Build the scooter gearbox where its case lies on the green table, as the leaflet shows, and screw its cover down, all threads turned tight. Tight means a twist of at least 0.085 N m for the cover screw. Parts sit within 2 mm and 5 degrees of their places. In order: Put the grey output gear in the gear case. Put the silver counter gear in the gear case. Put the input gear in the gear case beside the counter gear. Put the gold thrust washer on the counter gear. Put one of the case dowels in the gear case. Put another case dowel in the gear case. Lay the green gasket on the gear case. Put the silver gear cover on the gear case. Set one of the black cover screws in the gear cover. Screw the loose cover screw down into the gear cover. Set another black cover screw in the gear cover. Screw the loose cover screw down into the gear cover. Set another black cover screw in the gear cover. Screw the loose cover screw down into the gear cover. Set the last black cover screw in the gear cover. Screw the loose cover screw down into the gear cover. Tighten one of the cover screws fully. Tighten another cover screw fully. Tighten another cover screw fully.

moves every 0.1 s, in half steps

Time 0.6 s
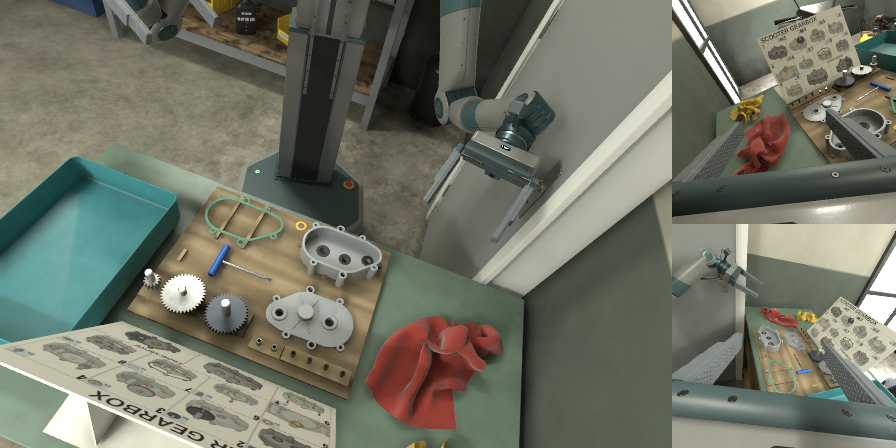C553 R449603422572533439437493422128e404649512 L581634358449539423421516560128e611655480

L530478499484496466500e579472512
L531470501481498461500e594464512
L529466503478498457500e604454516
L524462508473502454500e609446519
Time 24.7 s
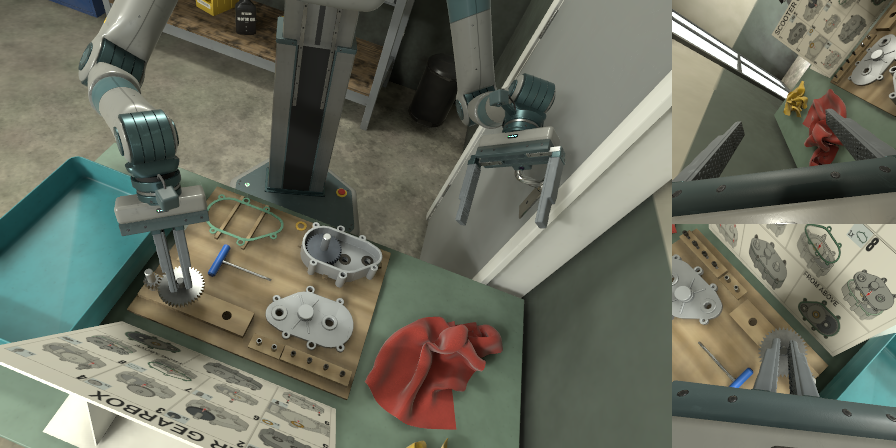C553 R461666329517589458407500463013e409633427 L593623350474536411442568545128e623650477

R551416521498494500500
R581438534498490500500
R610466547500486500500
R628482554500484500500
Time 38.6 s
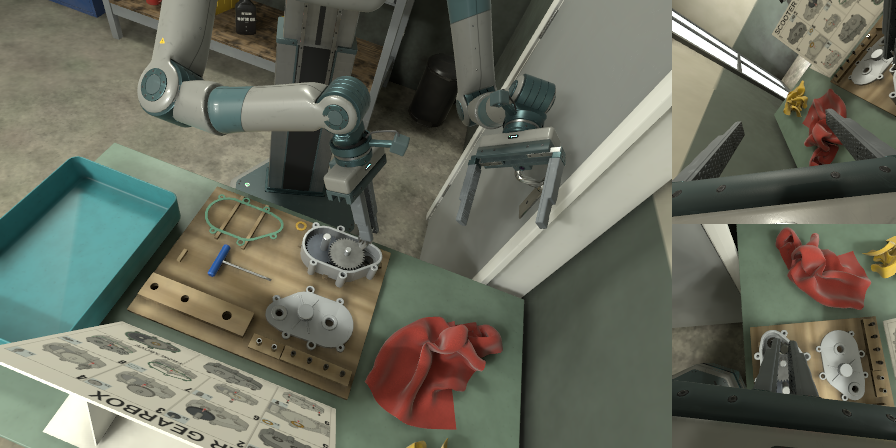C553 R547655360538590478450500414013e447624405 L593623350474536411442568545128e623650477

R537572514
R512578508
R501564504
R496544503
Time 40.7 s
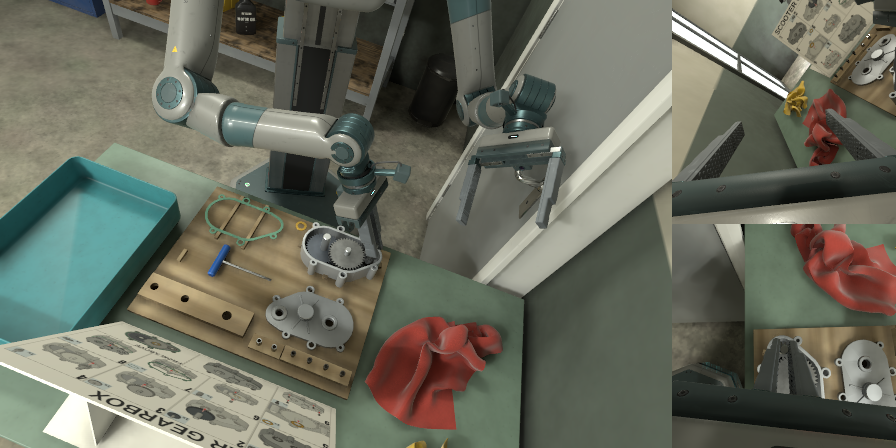C553 R552672362539590479453500411013e449629409 L593623350473536411442568545128e623650477

R498508502
R498512500
R498510500
R498506500
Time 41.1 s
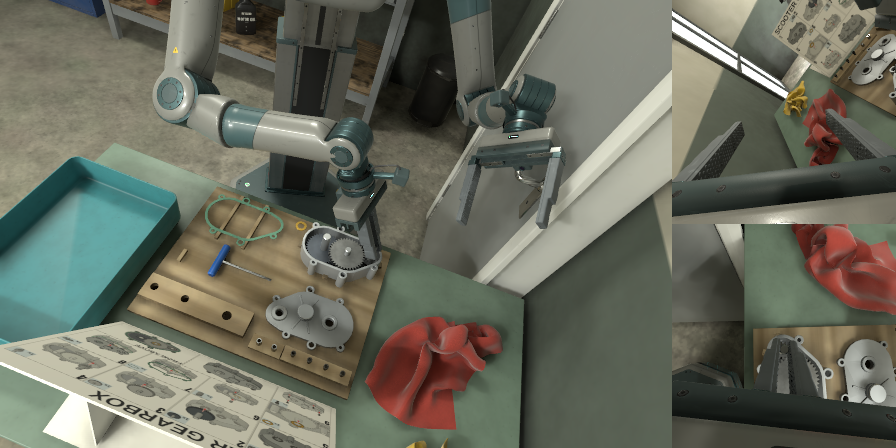C553 R552674362539590480454500411013e450630410 L593623350473536411442568545128e623650477

hold
R498500500
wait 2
R498502500500500500527
hold
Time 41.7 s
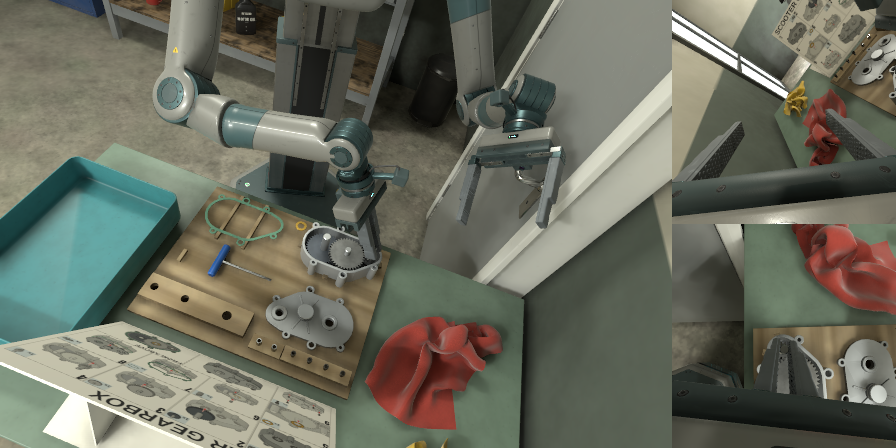C553 R552674362539590480454500411025e450630410 L593623351473536411442568545128e623650477

hold
hold
R496488503
R496472503
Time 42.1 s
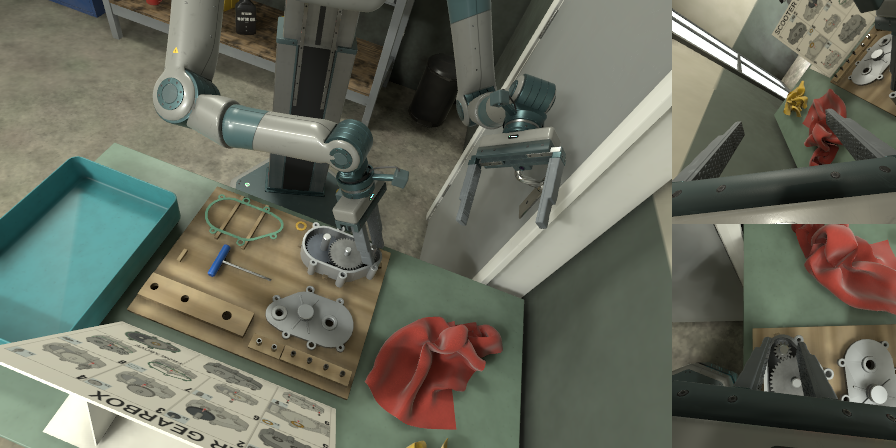C553 R552674362539590480454500411040e450630410 L593623350473536411442568545128e623650477

R493454505500502502500
R485442509503504504500
R463446521506506509500
R435462536511512518500
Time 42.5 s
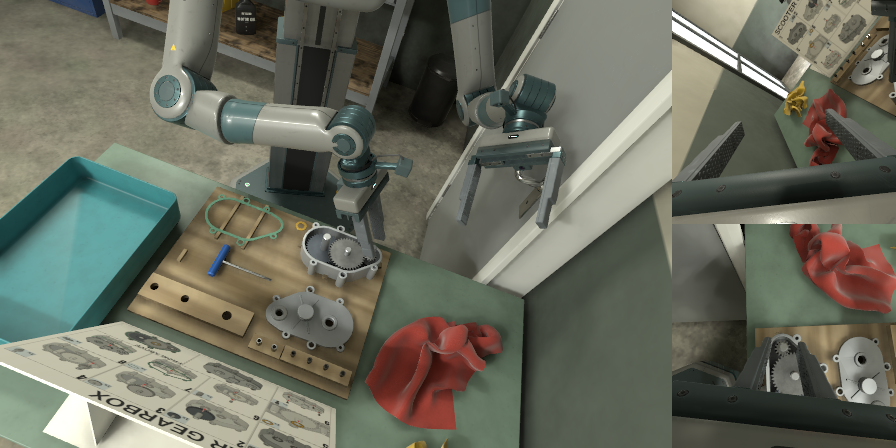C553 R550667363537591480452500412040e449628408 L593623350473536411442568545128e623650477

R410480551517516525500e475492496
R393494562521518529500e469492497
R386500565522520533500e452474484
R382502568524520532500e439446466
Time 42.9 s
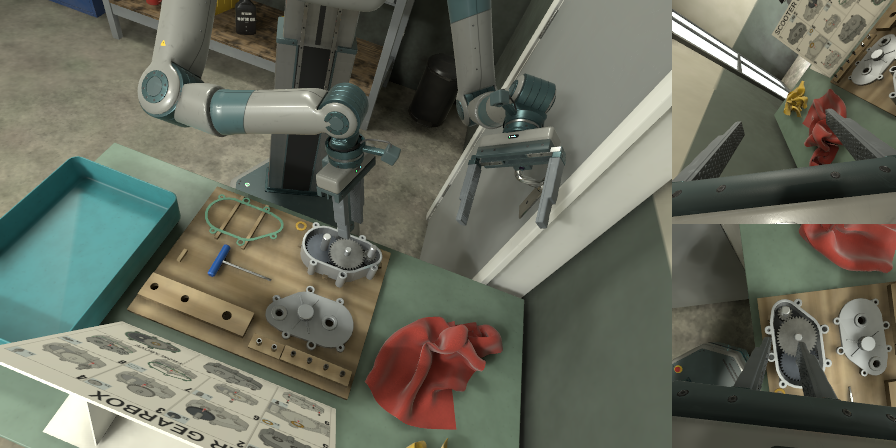C553 R535665371523596486444501417040e443626407 L593623351473536411442568545128e623650477

R384506566522520533500e433428457
R389514561522518531500e436424459
R406530554519516527500e448444473
R430548539516512520500
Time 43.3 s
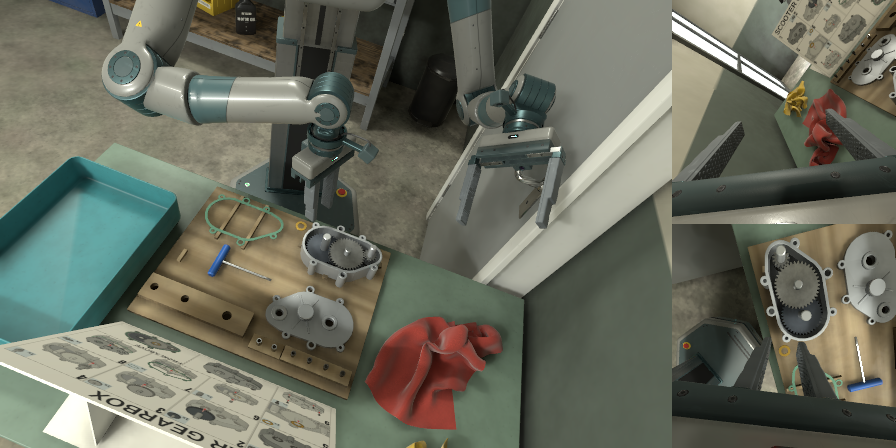C553 R518667380506600495436500423040e433615401 L593623350473536411442568545128e623650477

R456560526510508512500
R476564514
R489556508
R497542505
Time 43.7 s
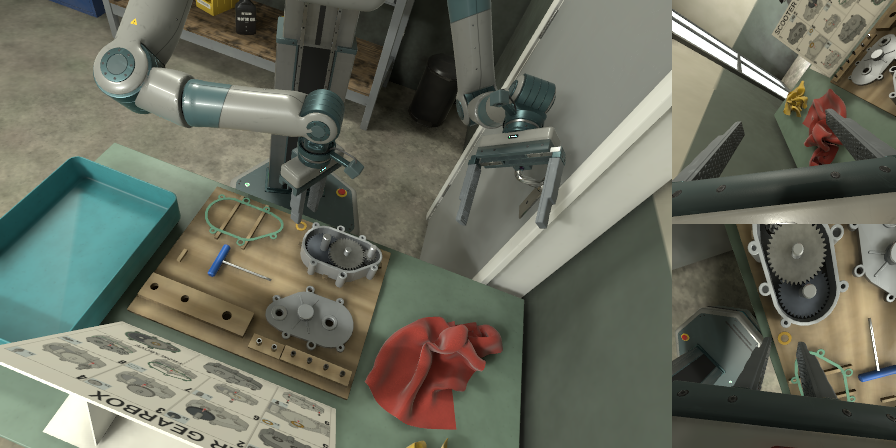C553 R513676383500600500433500426040e430617403 L593623350473536411442568545128e623650477

R498524502
hold
hold
hold
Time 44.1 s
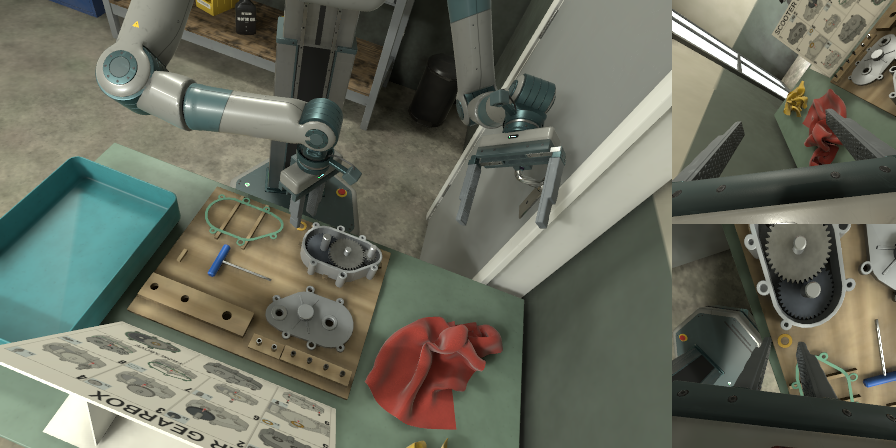C553 R513680383500600500433500425040e430618403 L593623350473536411442568545128e623650477

hold
R498520500
R498538500
R498546500
R498534500
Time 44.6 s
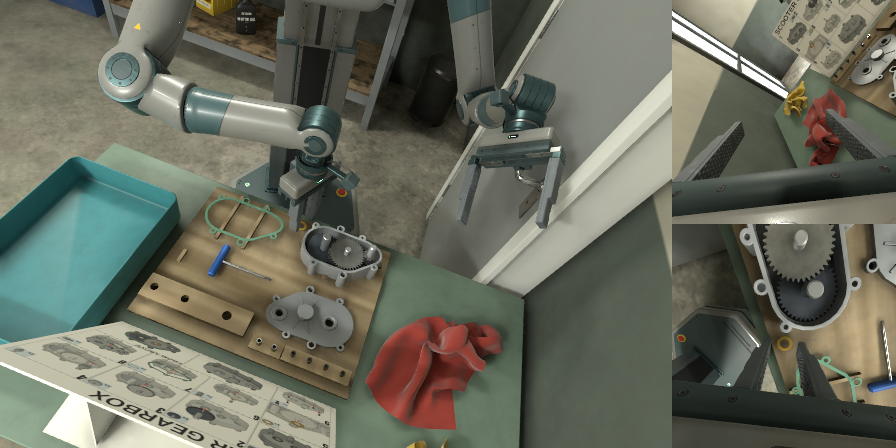C553 R513684383500600500433500426040e431620405 L593623350473536411442568545128e623650477

R498518500
hold
R498502502500500500500
R498500502
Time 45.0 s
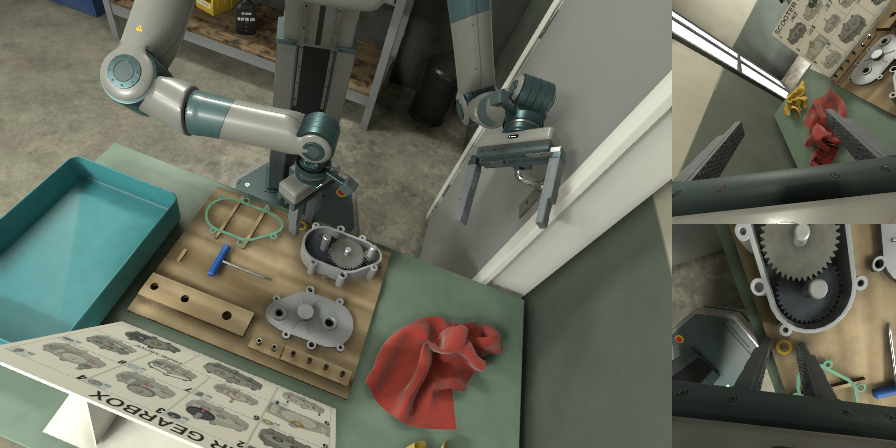C553 R513687383500600500433500425040e431621405 L593623350473536411442568545128e623650477

hold
hold
R498498502500500500460
hold
hold
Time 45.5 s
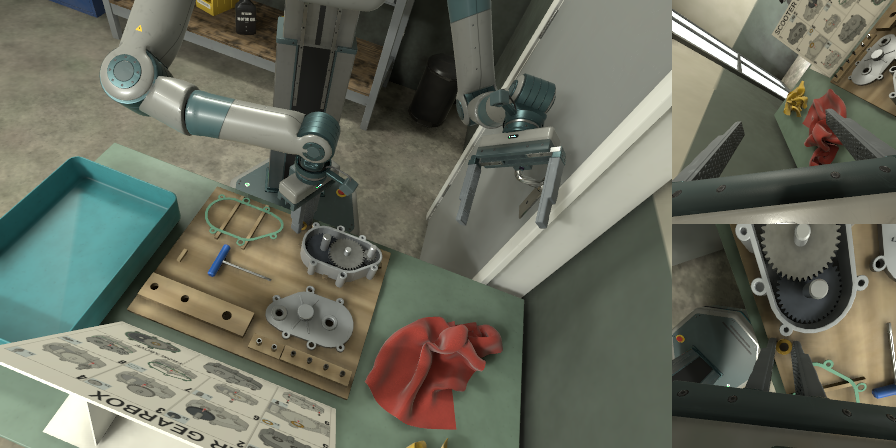C553 R513687383500600500433500425024e431621405 L593623351473536411442568545128e623650477

hold
R498490500
R498476500
R498452500
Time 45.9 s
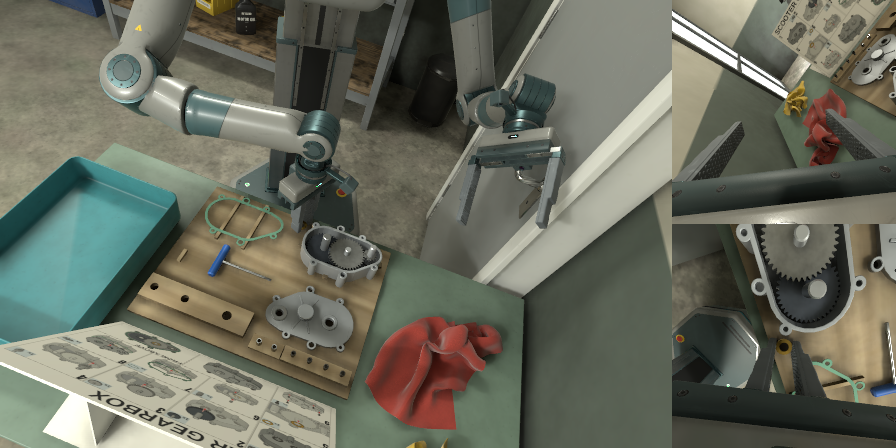C553 R513685383500600500433500425024e431620405 L593623350473536411442568545128e623650477

R498428502
R504410497
R514402489500498500500
R534412474500496500500e533434449
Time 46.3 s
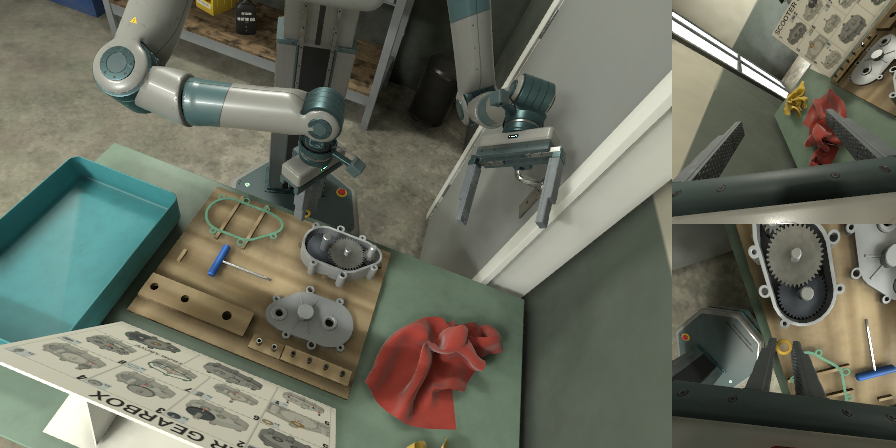C553 R514672382500600499434500425024e431615401 L593623351473536411442568545128e623650477

R557438453500494500500e559432447
R577462433500494500500
R594482422502492500500
R595494420500492500500
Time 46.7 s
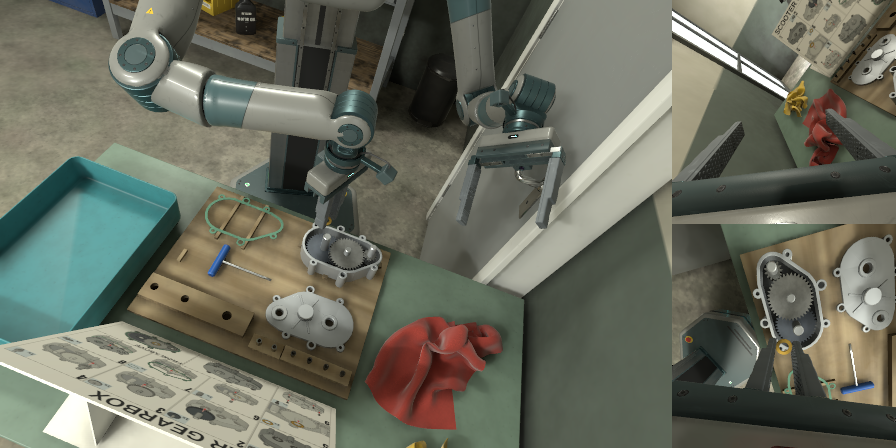C553 R526666372500600501436500423024e442606394 L593623350474536411442568545128e623650477

R588502427498492498500
R569514441496494499500
R544526462
R523532480498498498500
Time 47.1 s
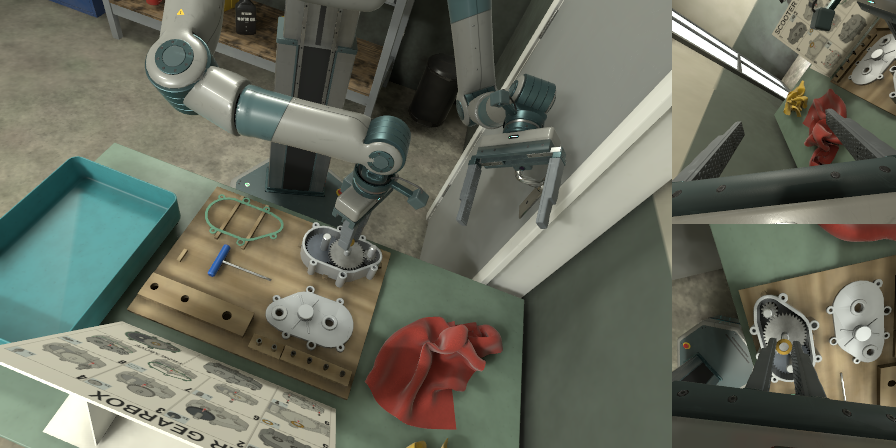C553 R537668363499600500439500421024e457602391 L593623350474536411442568545128e623650477

R507530493
R502520500
hold
hold
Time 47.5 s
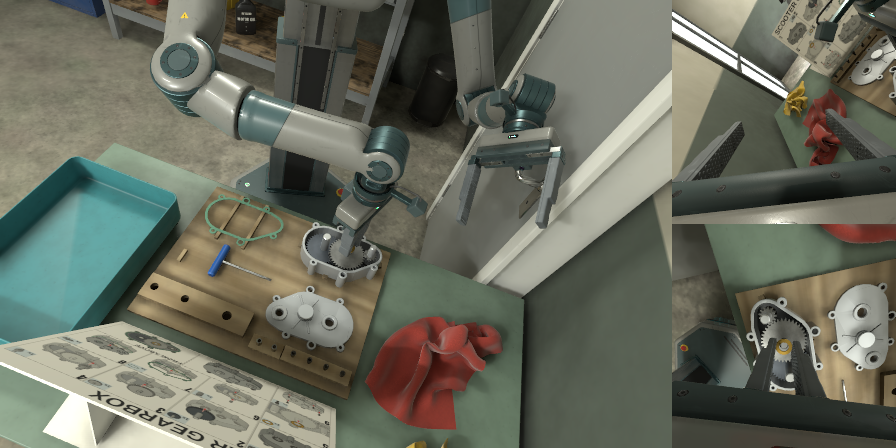C553 R538672362500600500439500421024e458604392 L593623350473536411442568545128e623650477

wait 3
R498500500
R498504500
R498508502
R498510502
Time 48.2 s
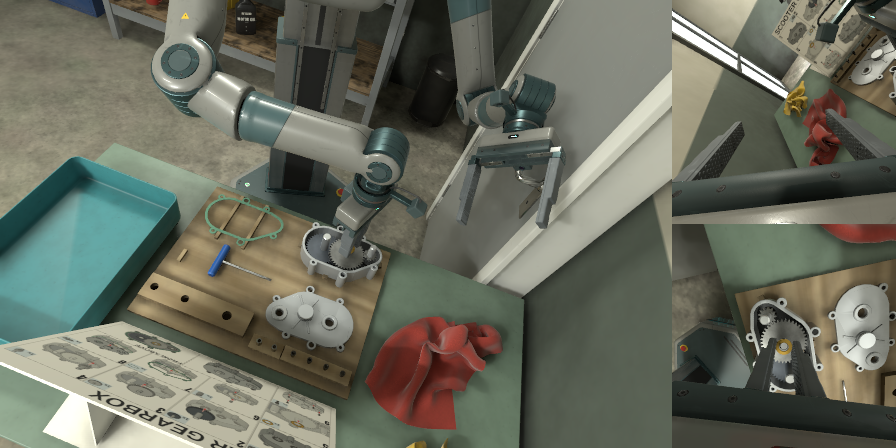C553 R538672362500600500439500421024e458604392 L593623350473536411442568545128e623650477

R498510502
R498510502
R498510502
R498510502
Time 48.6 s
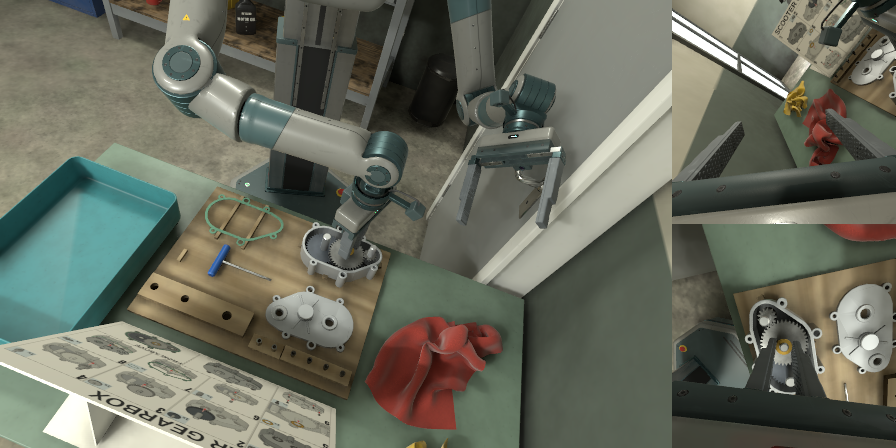C553 R538674362500600500439500421024e458605393 L593623350473536411442568545128e623650477

R498510502
R498510502
R498510502
R498508502
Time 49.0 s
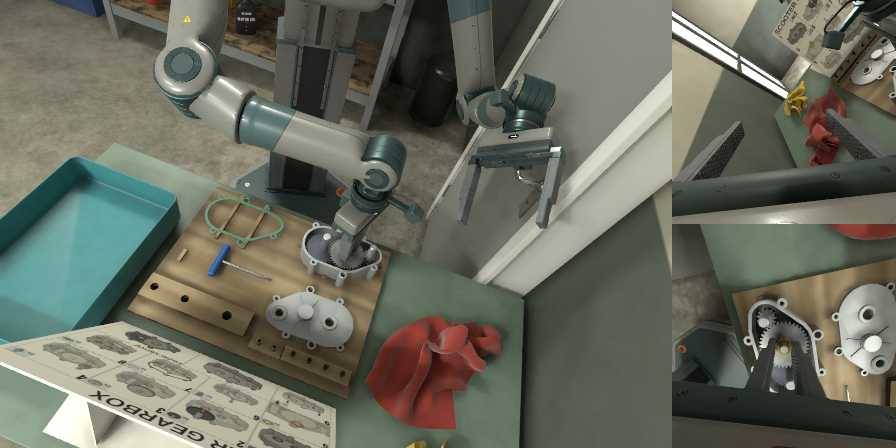C553 R538676362500600500439500421024e459606393 L593623350473536411442568545128e623650477

hold
R498502502
hold
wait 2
R498500502500500500510
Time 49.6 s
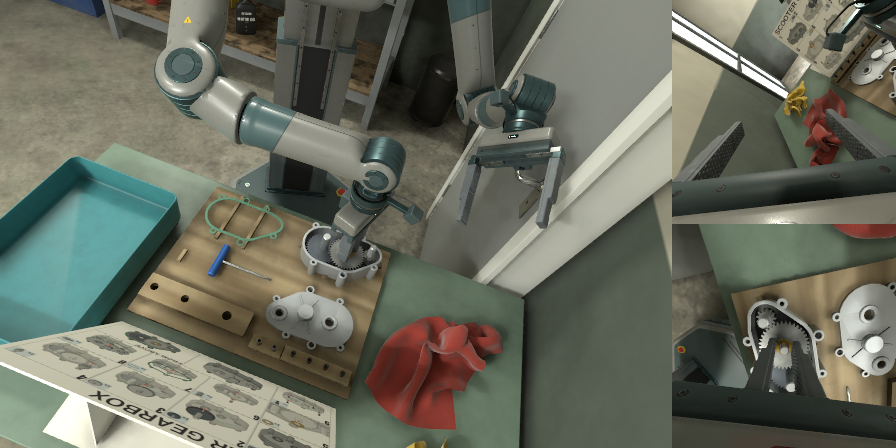C553 R538677362500600500439500421024e459606393 L593623351473536411442568545128e623650477

R498500502500500500509
hold
hold
R496496501
R496482501
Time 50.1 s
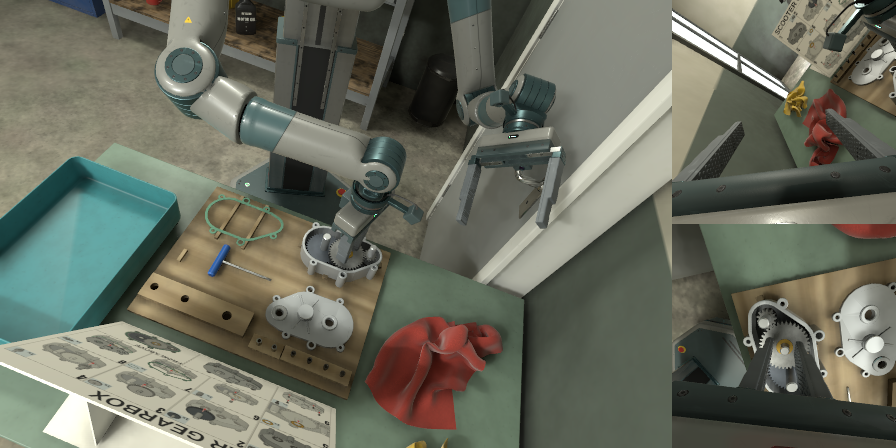C553 R538677362500600500439500421033e459606393 L593623351473536411442568545128e623650477

R496462499
R495442493498500498500
R487434482495502495500
R469444455490508490500
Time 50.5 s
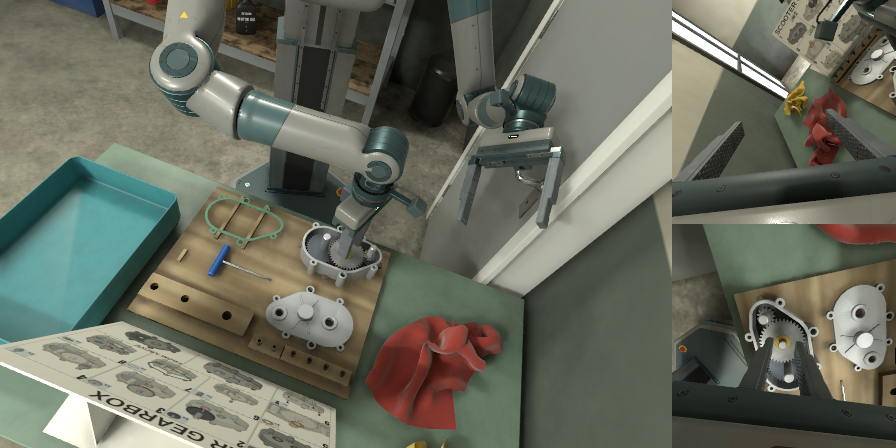C553 R538672361500600499439500421033e457603392 L593623350473536411442568545128e623650477

R452460425483512483500
R437478400478516478500
R429488387475518476500
R426492381473520474500
